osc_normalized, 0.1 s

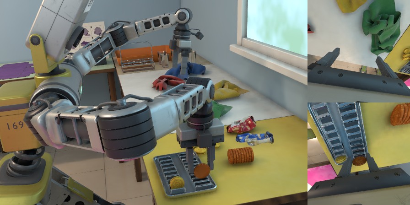R 405 -245 60, 0 0 -100, 100 1 0, 42. L 490 309 180, -14 0 -99, 4 -100 0, 110. Base. Camera 194 -941 514, 13 93 -35, 98 -17 -7

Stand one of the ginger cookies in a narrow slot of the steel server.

[-0.006, -0.003, -0.025, 0.000, 0.000, 0.000, 0.29, 0.000, 0.000, 0.000, 0.000, 0.000, 0.000, -1.00, 0.000, 0.000, 0.000]
